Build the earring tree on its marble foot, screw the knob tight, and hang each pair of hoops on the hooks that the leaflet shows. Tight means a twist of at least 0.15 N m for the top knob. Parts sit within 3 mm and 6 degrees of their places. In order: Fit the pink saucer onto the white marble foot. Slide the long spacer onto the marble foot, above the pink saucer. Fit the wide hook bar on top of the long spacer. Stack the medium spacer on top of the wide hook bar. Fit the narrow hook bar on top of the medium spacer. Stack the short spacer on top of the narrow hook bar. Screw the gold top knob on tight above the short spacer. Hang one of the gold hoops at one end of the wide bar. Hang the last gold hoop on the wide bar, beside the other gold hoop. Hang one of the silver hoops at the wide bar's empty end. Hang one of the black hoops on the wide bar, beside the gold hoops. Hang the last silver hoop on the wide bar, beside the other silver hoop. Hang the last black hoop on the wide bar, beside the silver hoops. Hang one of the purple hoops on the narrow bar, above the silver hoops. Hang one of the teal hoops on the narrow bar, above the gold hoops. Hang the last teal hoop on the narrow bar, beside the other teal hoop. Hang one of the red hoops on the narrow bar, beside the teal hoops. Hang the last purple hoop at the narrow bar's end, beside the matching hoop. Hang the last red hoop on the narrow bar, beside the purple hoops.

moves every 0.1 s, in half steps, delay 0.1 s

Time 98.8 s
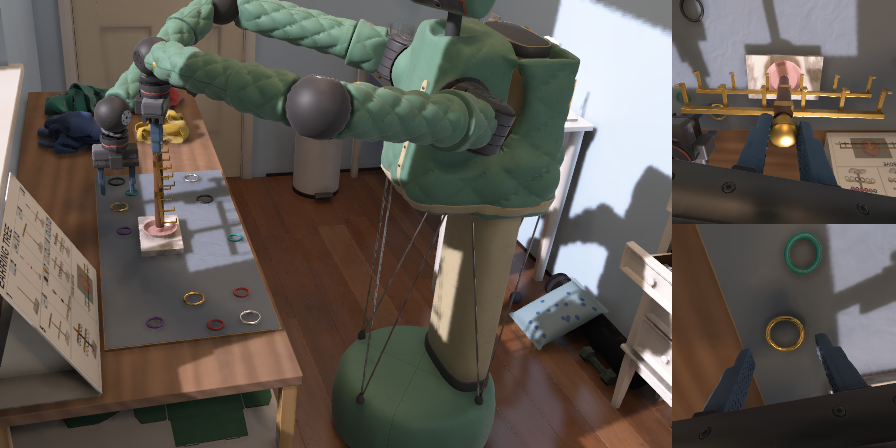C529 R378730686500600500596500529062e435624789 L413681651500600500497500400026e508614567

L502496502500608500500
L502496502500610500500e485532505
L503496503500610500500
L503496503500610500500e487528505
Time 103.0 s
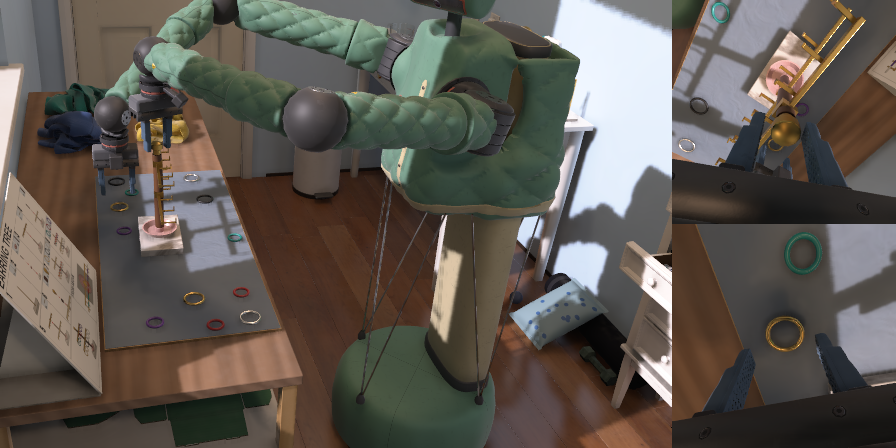C529 R378730686500600500596500529062e435624789 L413681651500600500428500431038e507620566

L502496500500390500500e493490511
L504498501500392500500
L504496501500390500500e493488513
L502496500500392500500
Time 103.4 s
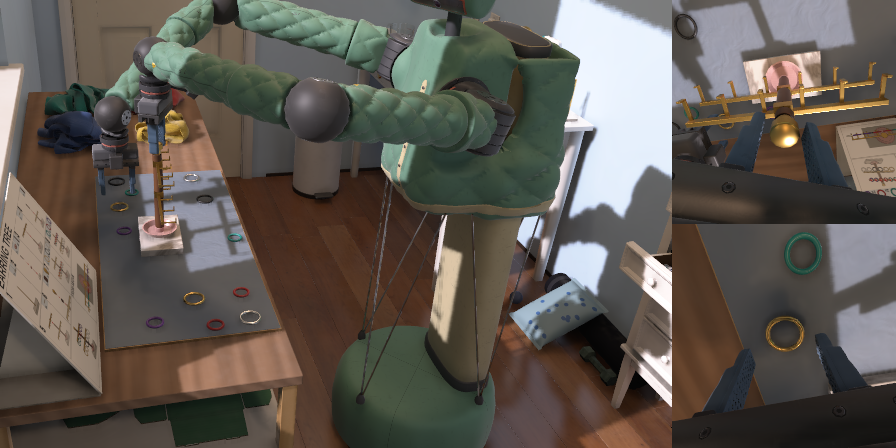C529 R378730686500600500596500529062e435624789 L413681651500600500500500400038e507616567

L502496500500390500500e493484515
L502496500500392502500
L502496500500392502500e493486515
L504498501502392500500
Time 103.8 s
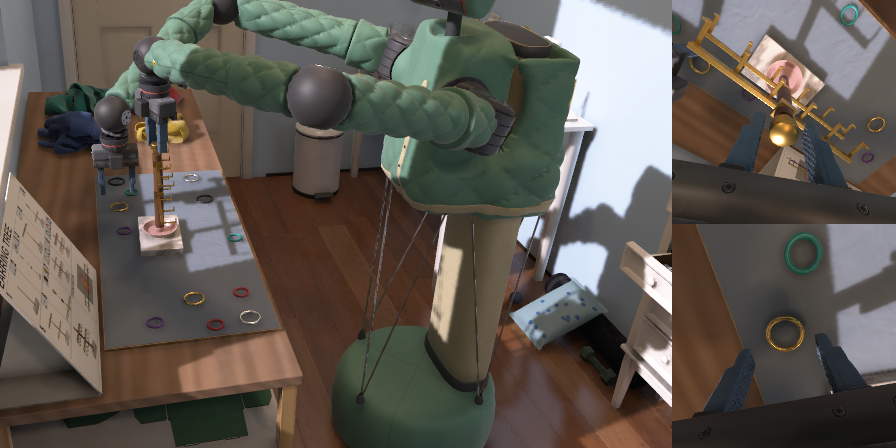C529 R378730686500600500596500529062e435624789 L413681651500600499572500430038e508610568

L502496500502390500500e492484517
L502496500500392500500
L502496500500392500500e492482519
L502498500500400500500
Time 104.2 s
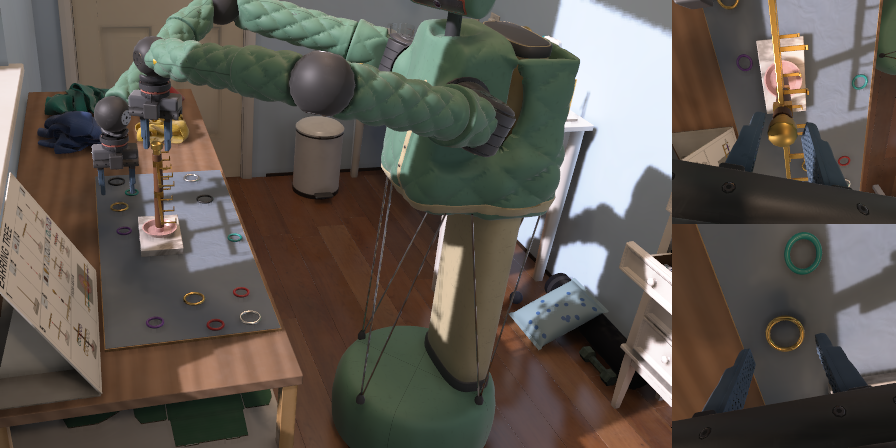C529 R378730686500600500596500529062e435624789 L413681651500600500600500504038e509605570

L504496501500436500500
L504496499500478500500
hold
L502498500500500502492
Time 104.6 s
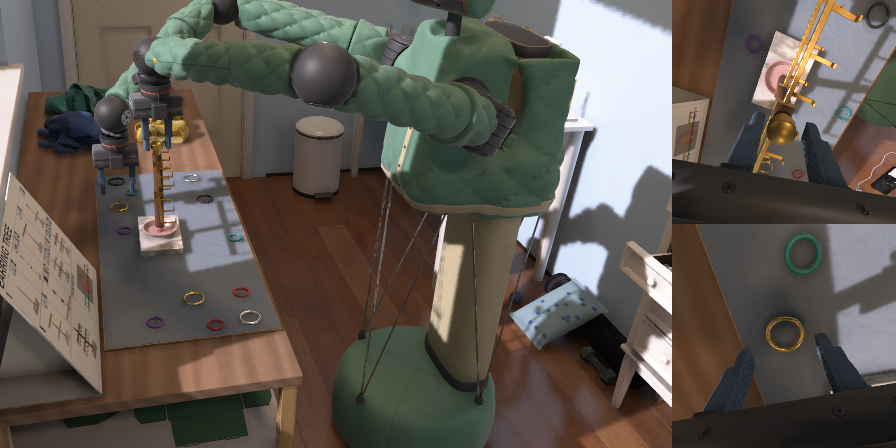C529 R378730686500600500596500529062e435624789 L413681651500600500591500542038e509601572

hold
L502498500500500500492
L502496500500500500492
hold
